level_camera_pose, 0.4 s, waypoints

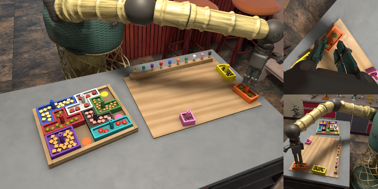R 479 652 785, 0 100 0, -62 0 -79, 32. Base. Camera 748, 1 69 73, 100 -2 0
R620663446500600500438500421032 B500500500

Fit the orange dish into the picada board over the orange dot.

R620671446
